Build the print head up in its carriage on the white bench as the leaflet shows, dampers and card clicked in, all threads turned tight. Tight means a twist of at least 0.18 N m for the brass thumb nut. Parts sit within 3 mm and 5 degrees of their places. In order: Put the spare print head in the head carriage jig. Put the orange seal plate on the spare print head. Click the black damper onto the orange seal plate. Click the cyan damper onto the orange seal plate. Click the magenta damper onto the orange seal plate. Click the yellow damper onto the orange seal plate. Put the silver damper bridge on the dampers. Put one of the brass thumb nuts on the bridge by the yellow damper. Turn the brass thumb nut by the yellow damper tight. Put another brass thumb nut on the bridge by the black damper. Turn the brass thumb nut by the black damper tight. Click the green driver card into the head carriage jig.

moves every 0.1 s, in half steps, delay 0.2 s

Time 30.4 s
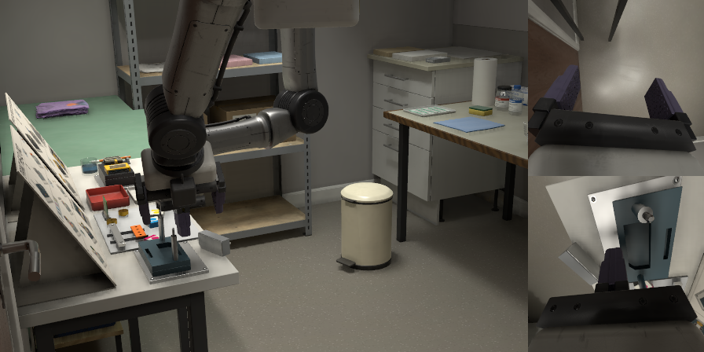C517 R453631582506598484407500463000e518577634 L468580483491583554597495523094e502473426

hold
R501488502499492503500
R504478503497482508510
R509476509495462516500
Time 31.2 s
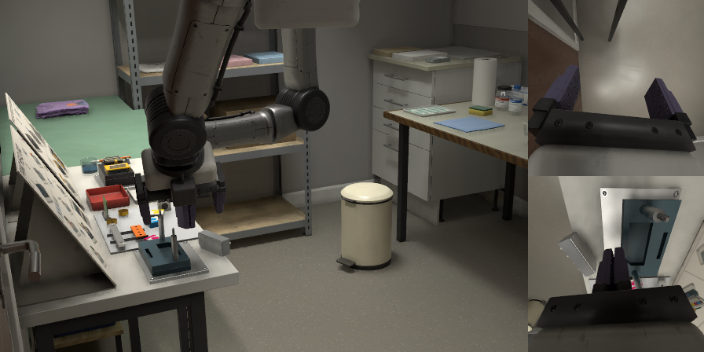C517 R455627584500598481420489441007e519577642 L468580483491583554597495523094e502473426

R518498518499434534540e492482582
R519500520499436534500
R521502519502436535540
R521504519505434538500
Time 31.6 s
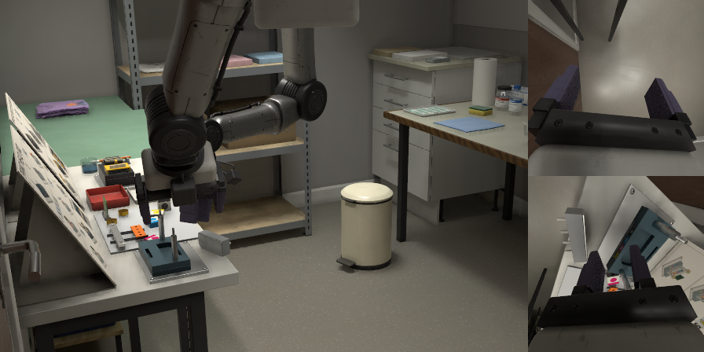C517 R459626587488596475463472412043e519574660 L468580483491583554597495523094e502473426

R521506519507432541533
R522510522512428546500
R525514523515424548500
R523520520516430546500e485474550
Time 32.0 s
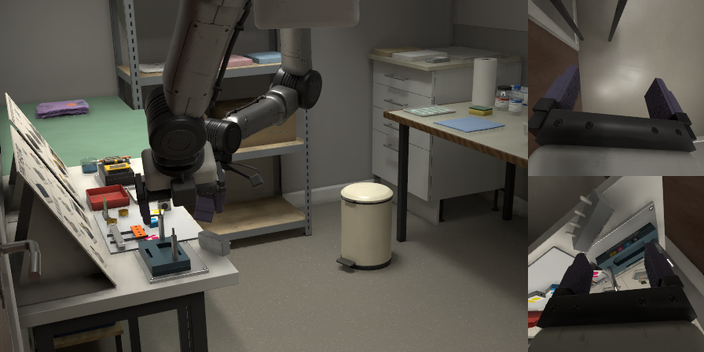C517 R463626591476592468516471405079e517569674 L468580483491583554597495523094e502473426

R517522516515444539500
R512528510511464526500
R507528505504482513500
R501520502
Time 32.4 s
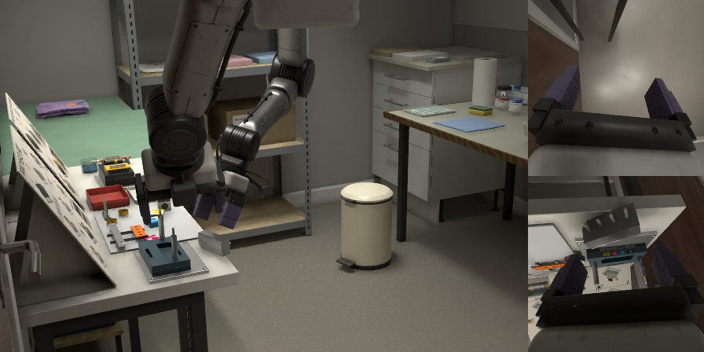C517 R467630596463585463564494424094e515564684 L468580483491583555597495523094e502473426

hold
R500500500500500500500
hold
R498502501
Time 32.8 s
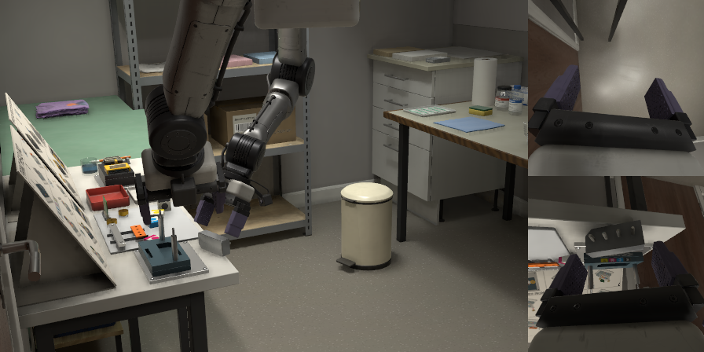C517 R468634596461584461571500429094e515564684 L468580483491583554597495523094e502473426

R497518499
R496536497
R499542498
R500538500
R501524502
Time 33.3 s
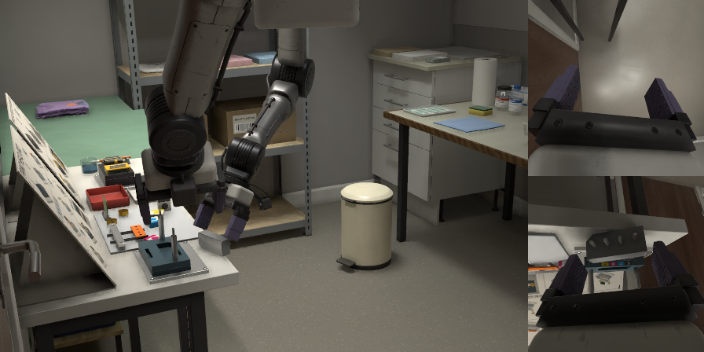C517 R468638596461584461571500429094e515565682 L468580483491583554597495523094e502473426

hold
hold
R500500500500498500460
R500500500500498500460
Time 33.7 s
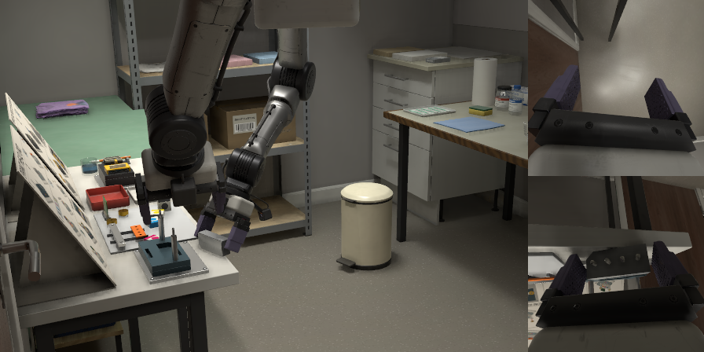C517 R468643596461584461571500429094e515566680 L468580483491583554597495523094e502473426

R498500501500500500460
hold
hold
R500500500502500499460
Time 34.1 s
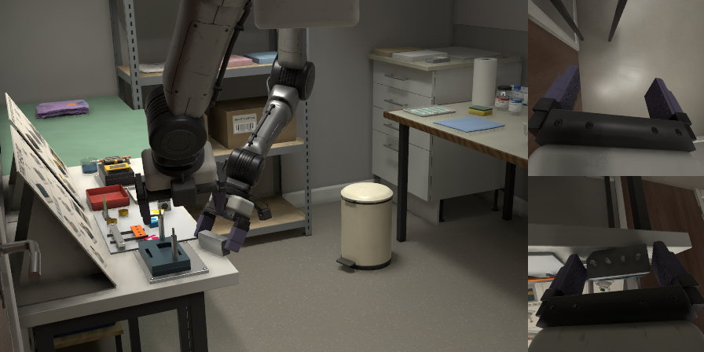C517 R468643596462584461571500430090e515566680 L468580483491583554597495523094e502473426

R500500500502500499490
R500500500500500500490
R500500500500500500490
hold
R500500500500500500500
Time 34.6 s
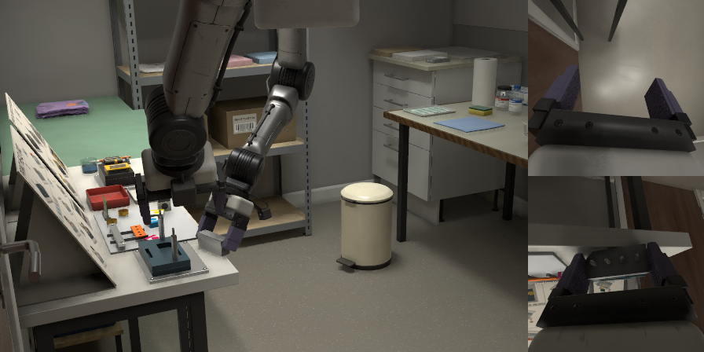C517 R468643596462584461571500430080e515566680 L468580483491583554597495523094e502473426

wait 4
R498484501504498503500
R496470504510494506500
R487466511523482515500
R479470520539470525500
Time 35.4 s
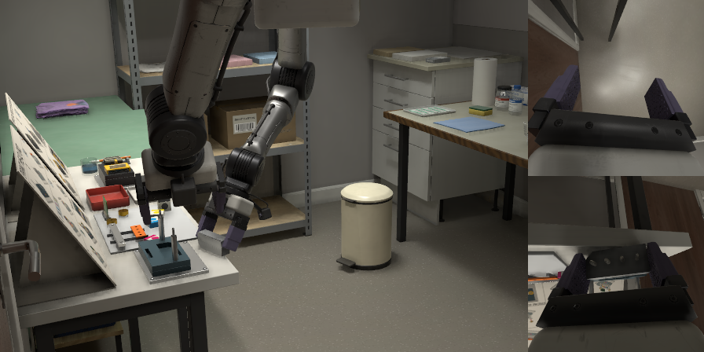C517 R468642596462584462571501430080e515566680 L468580483491583554597495523094e502473426

R468474529556460532500e462496504
R462478537568456533500e451498500
R455482540575452530500
R456488542578452522500
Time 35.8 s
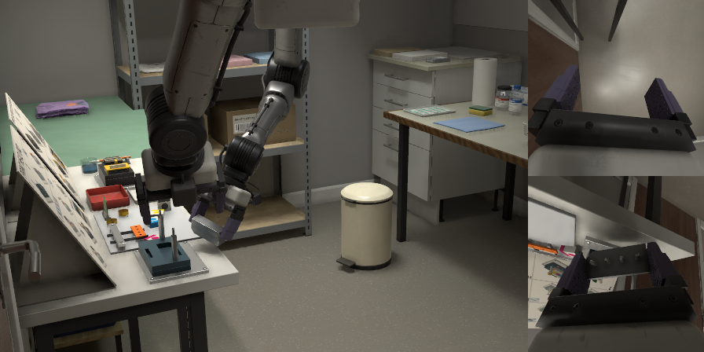C517 R464636600454585476581529449080e511565682 L469580483491583554597495523094e502473426

R454490543580454516500
R457492544582456513500
R456496542584458507500
R456498542585460500500
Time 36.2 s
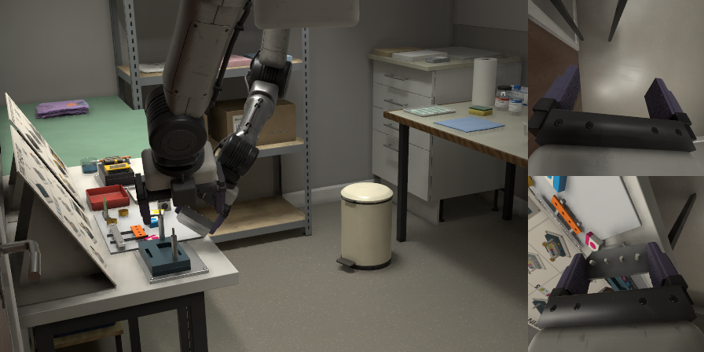C517 R455633609442581504581558503080e500564680 L468580483491583554597495523094e502473426

R458502541586464493500e439500468
R462506541586468489500e442498464
R466510535578474486500
R473514527564480484500
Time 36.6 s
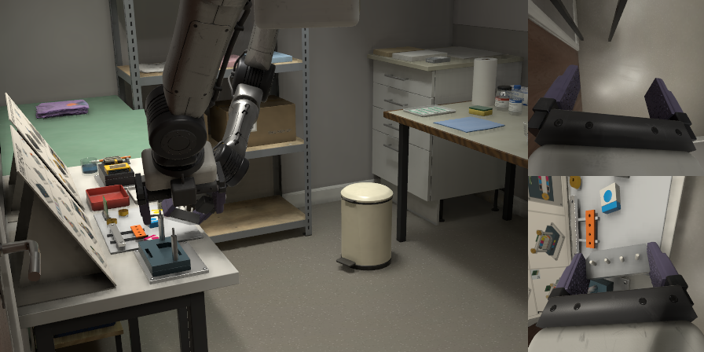C517 R446632617435569532571540558080e488565675 L468580483491583554597495523094e502473426

R484520517541488488500
R493522508520494495500
R499516503
hold
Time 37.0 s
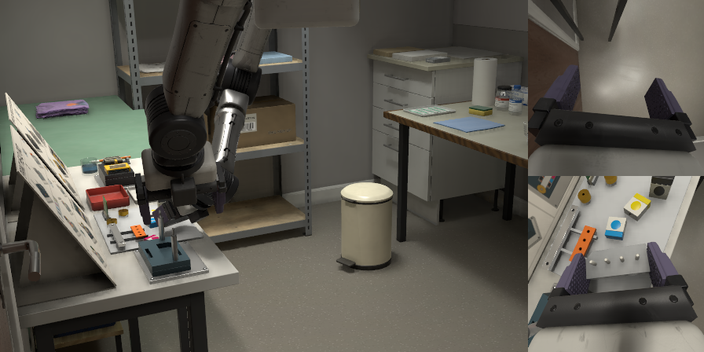C517 R440635623434555551562503578080e481565667 L468580483491583554597495523094e502473426

hold
R500500500
R500502500
R500508500502500499500
R500514500
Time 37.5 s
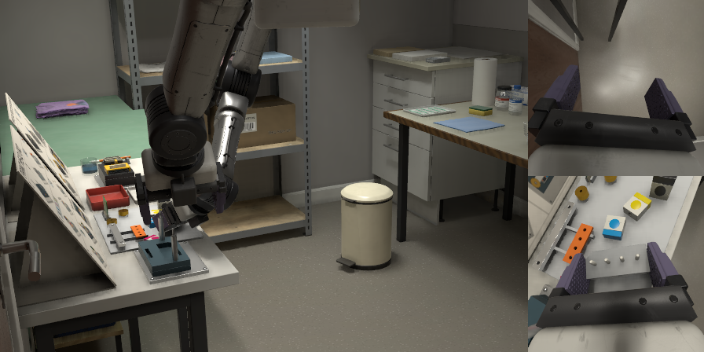C517 R439637623434554552562500579080e481566666 L468580483491583554597495523094e502473426

R500516500
R500514500499498498513
R500510500
hold
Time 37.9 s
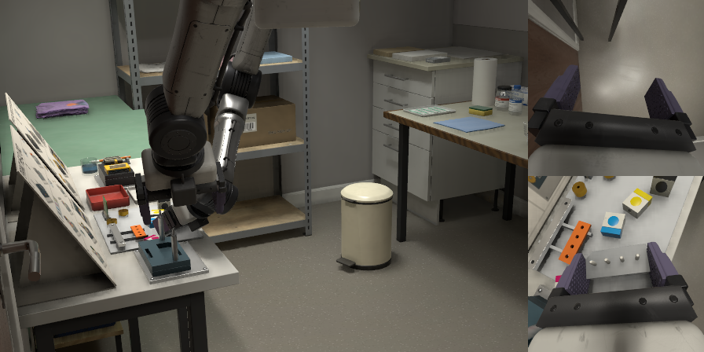C517 R439640624434554552562499579080e481566664 L468580483491583554597495523094e502473426

hold
hold
hold
hold
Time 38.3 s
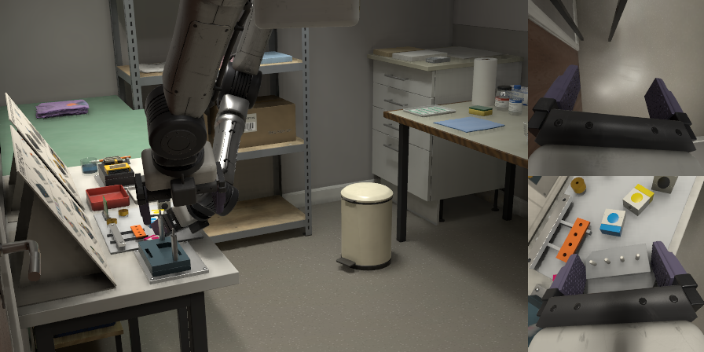C517 R439641624434555551561500579093e481566664 L468580483491583554597495523094e502473426

hold
R500478500
R500458500
R498450501501498497500
R498460501502494490497
R498474501504482476500
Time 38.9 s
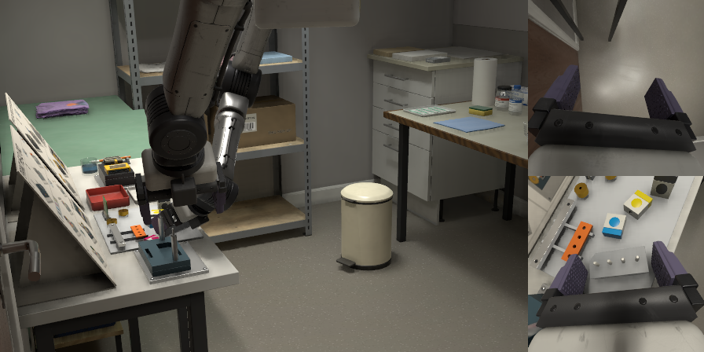C517 R439637623434555551561500579093e481565666 L468580483491583554597495523094e502473426

R497484499507470461500e467470537
R496492497508454449490
R496494496506444441479
R498496496505434439500
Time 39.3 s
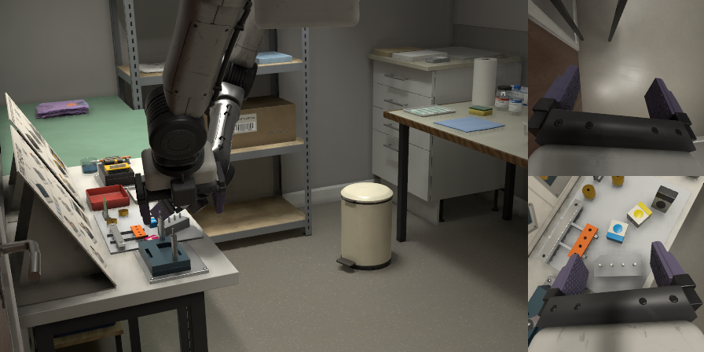C517 R439631623438564545550488586090e477561673 L468580483491583555597495523094e502473426

R497498495502430441487
R497500495498426447500
R497500495494424452493
R500500496489422456500
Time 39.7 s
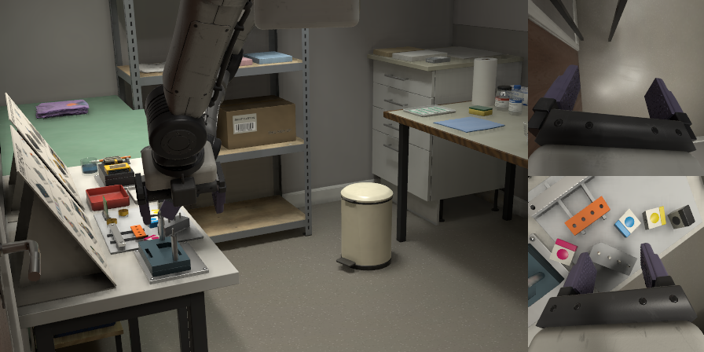C517 R439630622454585524499473596060e468550682 L468580483491583555597495523094e502473426

R498502496486422462500
R498502496485432470500
R498504496485446479500
R500508496489466487500
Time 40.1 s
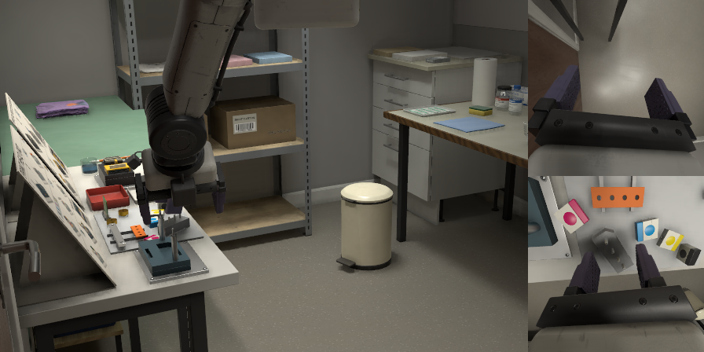C517 R439630621476597499442487580053e458538688 L468580483491583555597495523094e502473426

R500514500495484494500
R502510499498494496500
hold
hold
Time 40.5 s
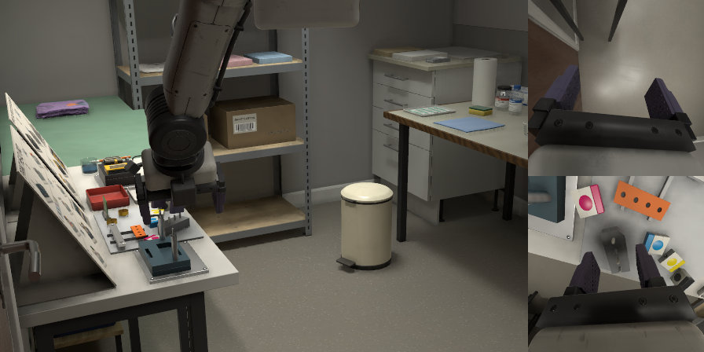C517 R438631621489598487422499562053e453532688 L468580483491583554597495523094e502473426

hold
R500520500
R502538499
R504546498
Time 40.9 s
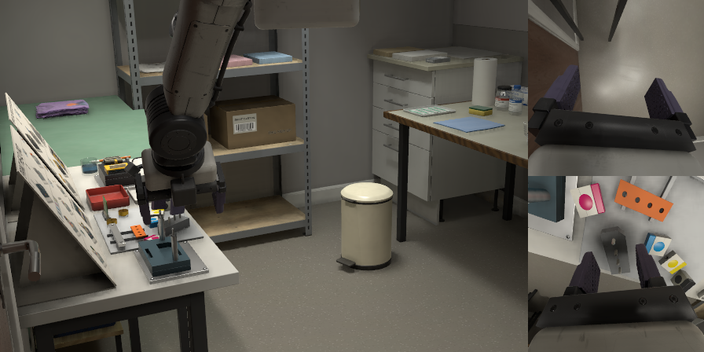C517 R438632621489599487421500562053e453532688 L468580483491583554597495523094e502473426

R502538499498498501500
R500522500
R500508500500500500500
hold
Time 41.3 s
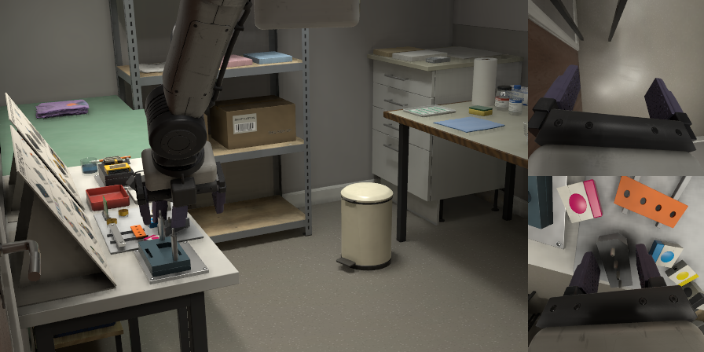C517 R439640621489598486421500561053e454537684 L468580483491583554597495523094e502473426

R500500500500500500460
R500500500500500500460
R500500500500500500460
hold
R500500500500500500460
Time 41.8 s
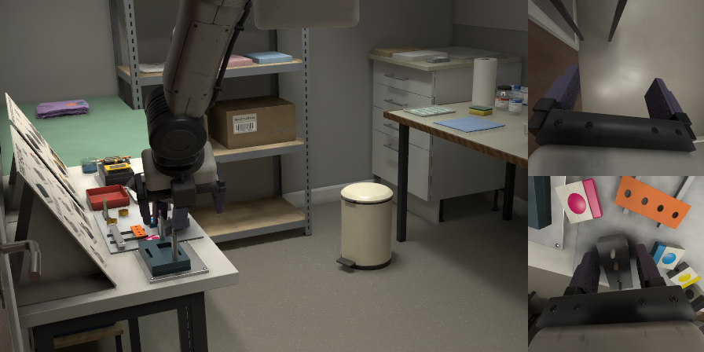C517 R439641621489598486421500561053e454537684 L468580483491583554597495523094e502473426

R500500500500500500464
hold
hold
hold
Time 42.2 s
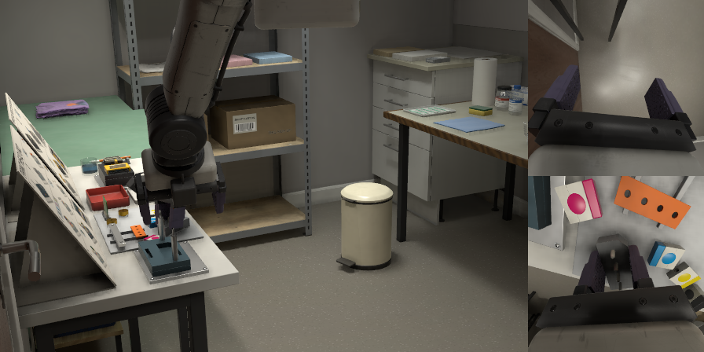C517 R439641621489598486421500561035e454537684 L468580483491583554597495523094e502473426

hold
R502486495500504500500
R504472489501514497500
R508468480501538497500
R513472473500564496500
R523476466497582499500
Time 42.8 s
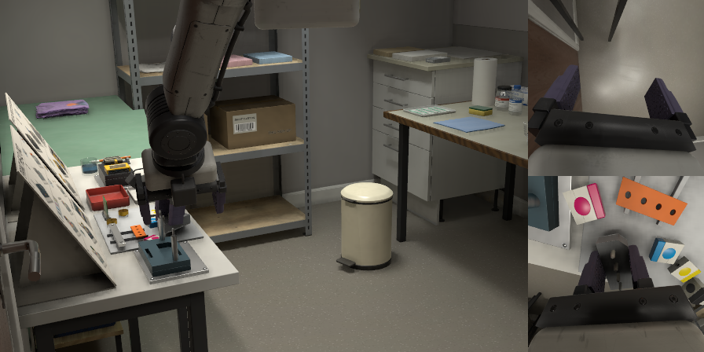C517 R439637619489599487426500567035e454537685 L468580483491583554597495523094e502473426

R522478464493592504500
R525484461488596504500
R525488461487598500500
R526490458489596496500
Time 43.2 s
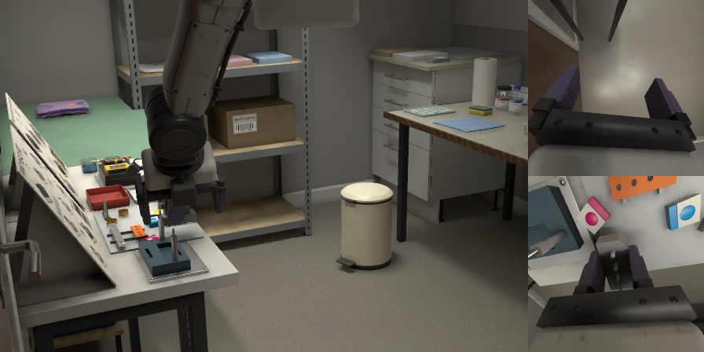C517 R444632612483598492476504597035e462544685 L468580483491583554597495523094e502473426

R526492458494598492500
R526494458502596490500
R523496457510596488500
R520498454513590491500
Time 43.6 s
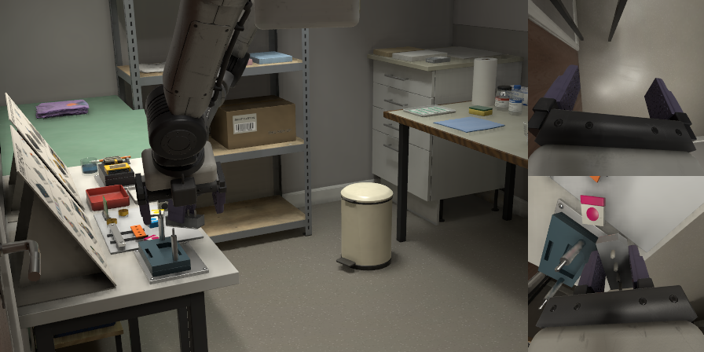C517 R449630604484599498545509589035e473555681 L468580483491583554597495523094e502473426

R513498451513582496500
R503502447509560500500
R489506443504536503500
R472508449501516502500
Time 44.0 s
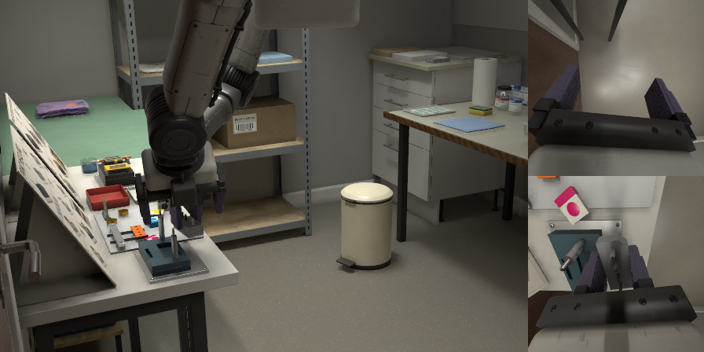C517 R453630595493599515588499547035e479565666 L468580483491583554597495523094e502473426

R460508455
R460508469
R466506481
R483504493
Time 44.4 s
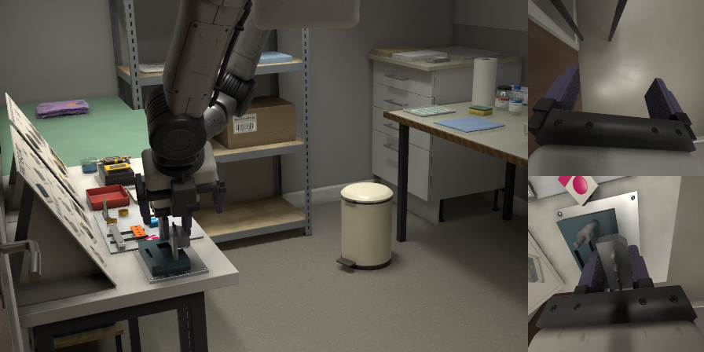C517 R447632584494598516593500537035e478568653 L468580483491583554597495523094e502473426

hold
hold
R500498500
hold
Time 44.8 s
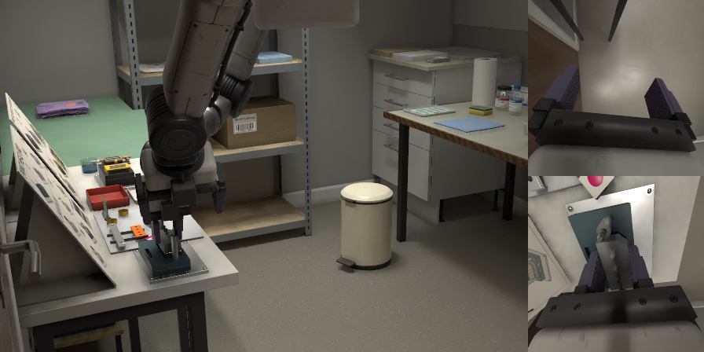C517 R444633583494598516593500537035e475568649 L468580483491583554597495523094e502473426

R498502501
R497506499
R499508498
R499508498
R500510500
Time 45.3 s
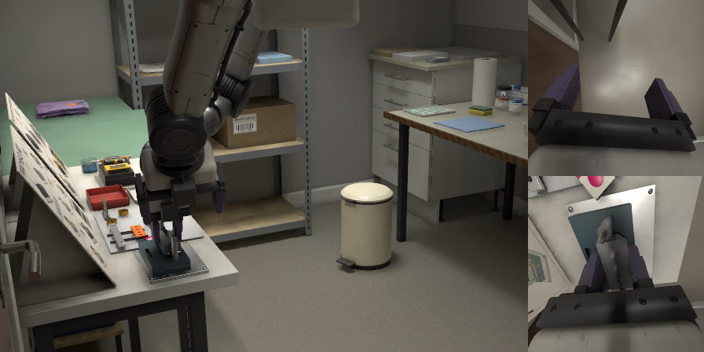C517 R443634583494598516593500537035e475568649 L468580483491583554597495523094e502473426

R500510500
R500510500
R500508500
R500508500
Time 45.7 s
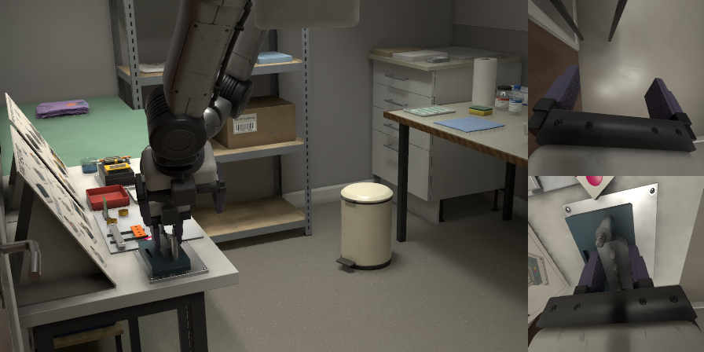C517 R443636583494598516593500537035e475568648 L468580483491583554597495523094e502473426

R500508500
R500508500
R500508500
hold
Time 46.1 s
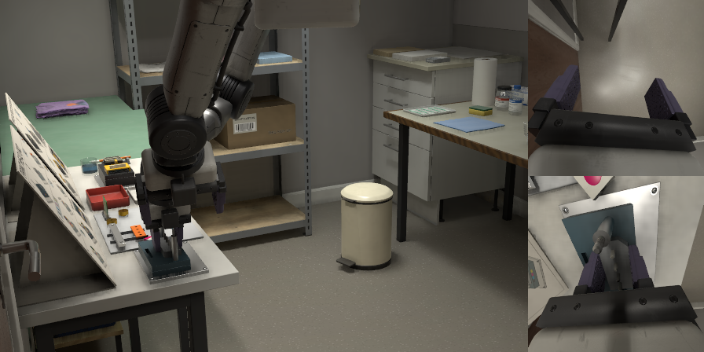C517 R443637583494599516593500537035e476568648 L468580483491583554597495523094e502473426

R500500500
hold
hold
hold
hold
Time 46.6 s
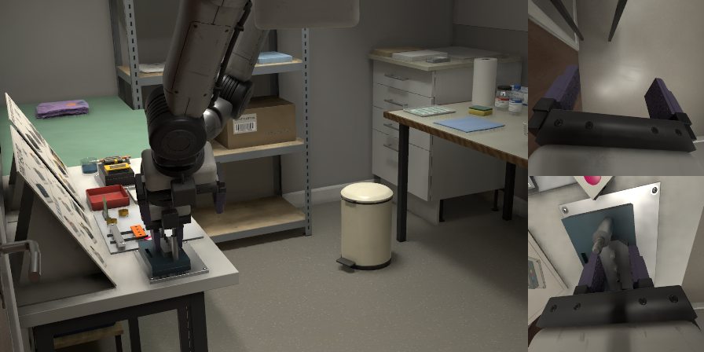C517 R444637583494598516593500537035e476568648 L468580483491583554597495523094e502473426

hold
R500500500500500500510
hold
hold
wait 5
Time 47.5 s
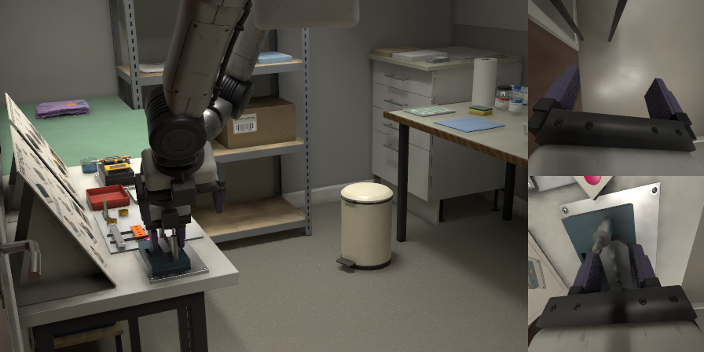C517 R443637583494598516593500537045e476568648 L468580483491583554597495523094e502473426

R500474500
R500448500
R496424502501500502500
R495418507
R482424527495498507500
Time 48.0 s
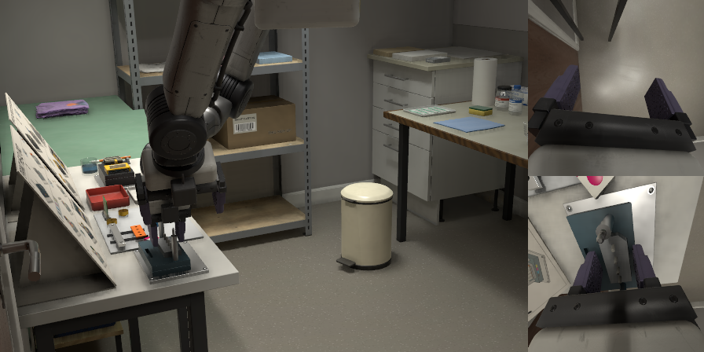C517 R444632583493598516593500538045e475568649 L468580483491583554597495523094e502473426

R466442548487496513497
R444464581479494521500
R428484603478494522500
R426510620501498506500
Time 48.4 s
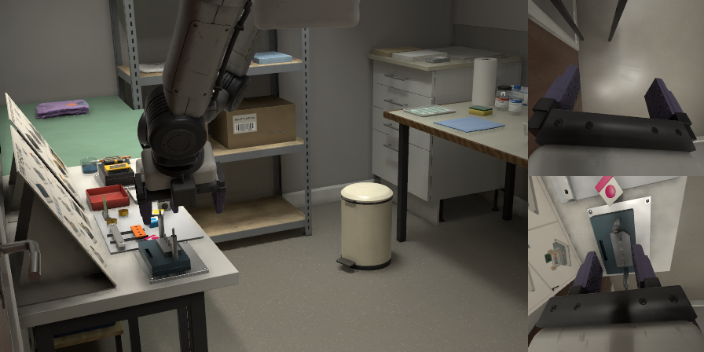C517 R440617587488599512592506539045e473564659 L468580483491583554597495523094e502473426

R432534619528504488500
R444556595537508484500
R462570572530506488500
R483568542517504494500
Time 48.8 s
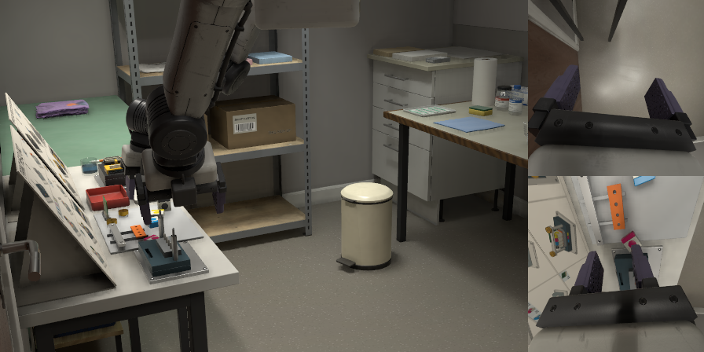C517 R425618610483598512591511540042e471557675 L468580483491583555597495523094e502473426

R491552518
R499530503
hold
hold
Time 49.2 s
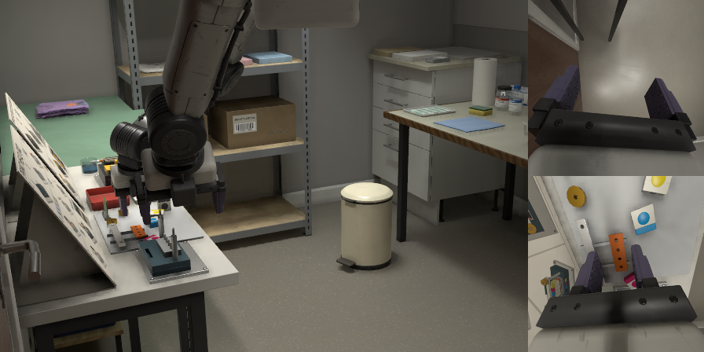C517 R420631620489596526593500538042e469558671 L468580483491583554597495523094e502473426

hold
R502518499
R502536499499500498500
R504544498
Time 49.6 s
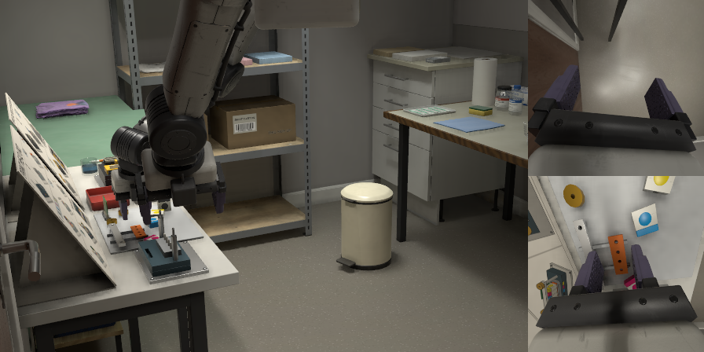C517 R420633620489596526593500538042e469558670 L468580483491583554597495523094e502473426

R501538497
R500522500
R500508500
hold
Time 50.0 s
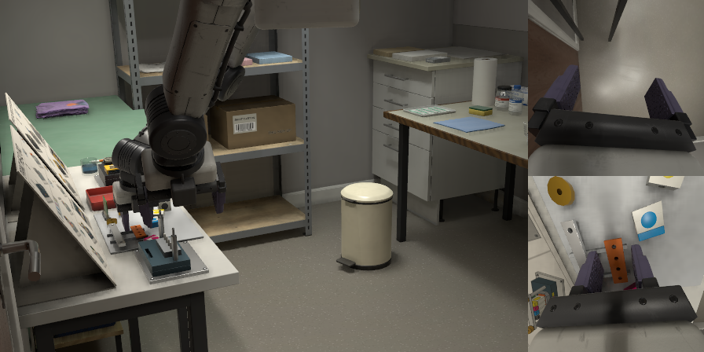C517 R420640620490596526593500538042e470560666 L468580483491583554597495523094e502473426

R500500500500500500460
R500500500500500500460
R500500500500500500460
hold
R500500500500500500463
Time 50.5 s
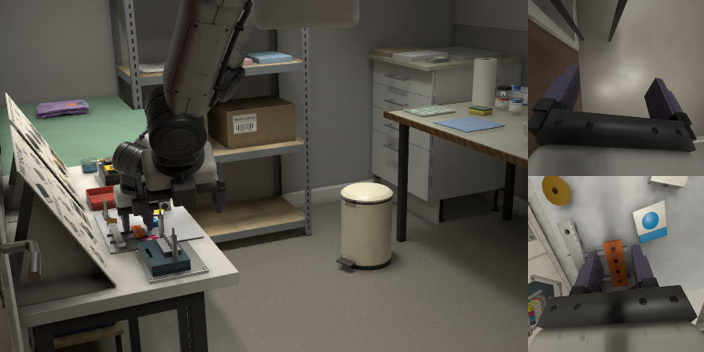C517 R420642620490596526593500538041e470560666 L468580483491583554597495523094e502473426

hold
hold
hold
hold
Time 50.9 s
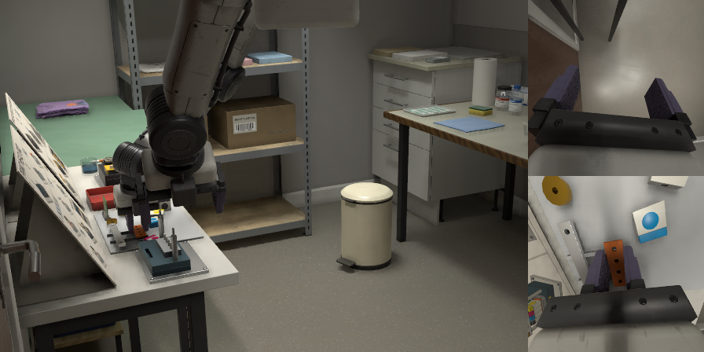C517 R420641620490596525593500538023e470560666 L468580483491583554597495523094e502473426

hold
R500484496
R504466485498500501500
R505450457484496508500
R508446427471494514500
R512450398472494516500
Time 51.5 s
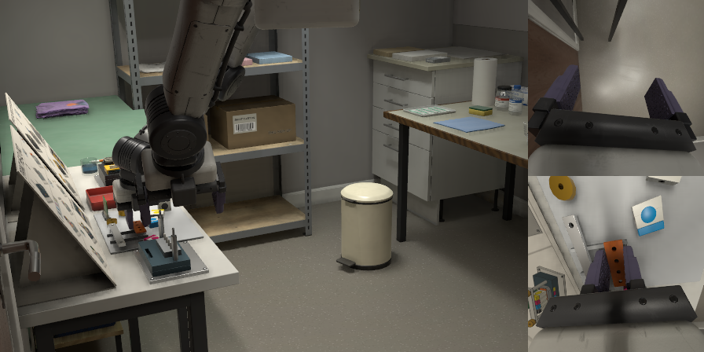C517 R420637618489596524593501538023e470560667 L468580483491583554597495523094e502473426

R516460380
R526476382511502495500
R538486401531508482500
R551494423530508483500
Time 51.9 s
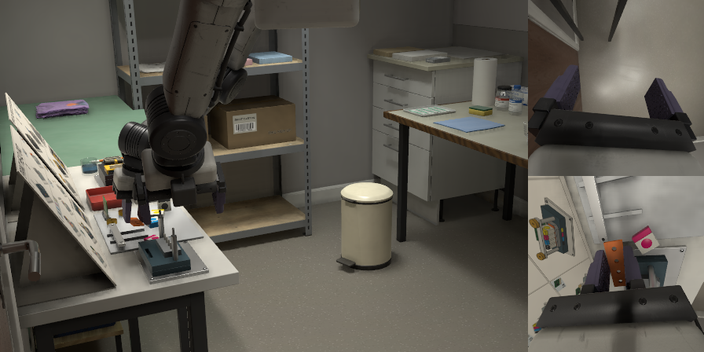C517 R424627597481598509591514540023e471561664 L468580483491583554597495523094e502473426

R560502446
R563510473504500498500
R555510490
R544508503
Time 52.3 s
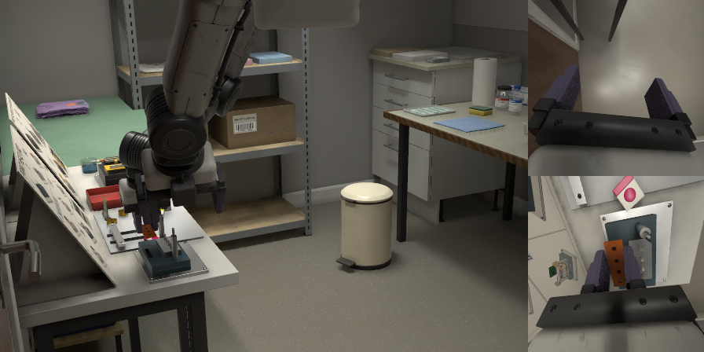C517 R435627583490596526593500537023e469565645 L469580483492583554597495523094e502473426

R533508508
R516504505
hold
R500500500
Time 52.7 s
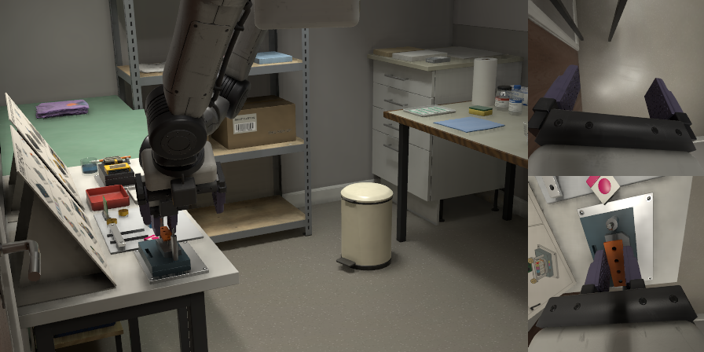C517 R443628583490596526593500537023e474567646 L468580483491583554597495523094e502473426

hold
hold
R501504502
R501508502
R501510502
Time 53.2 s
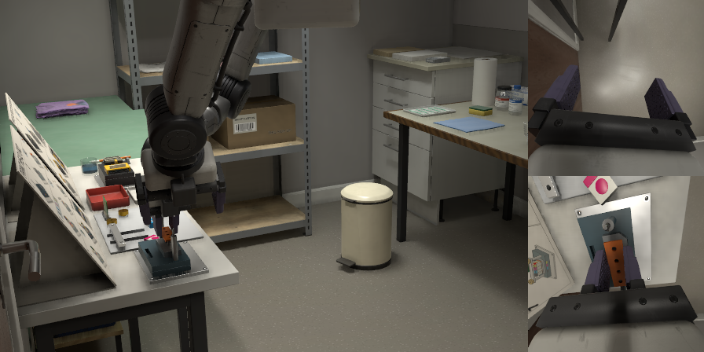C517 R443629583490596526593500537023e474568647 L468580483491583554597495523094e502473426

R500508500
R500510500
R500510500
R500510500
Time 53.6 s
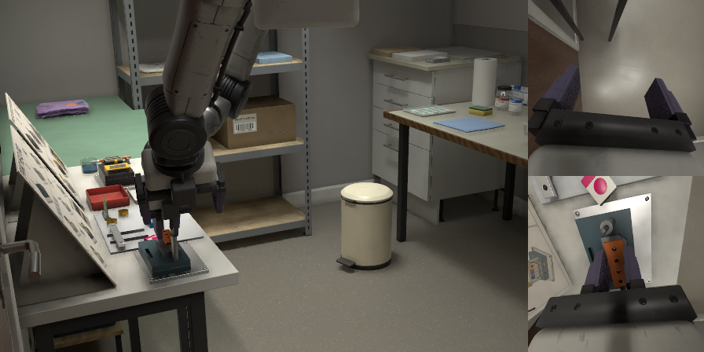C517 R443631583490596526593500537023e475568647 L468580483491583554597495523094e502473426

R500510500
R500510500
R500510500
R500510500
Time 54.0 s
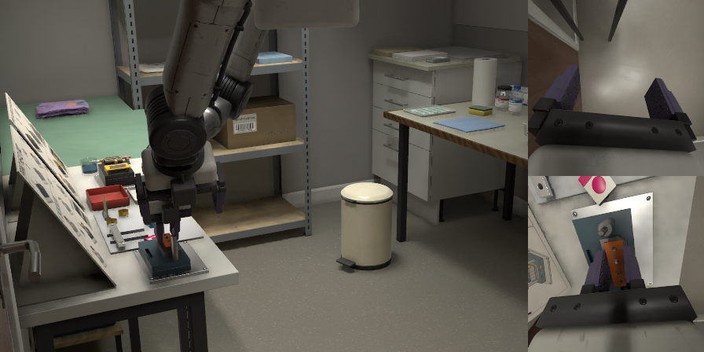C517 R443633583490596526593500537023e475568646 L468580483491583554597495523094e502473426

R500510500
hold
R500500500
hold
hold
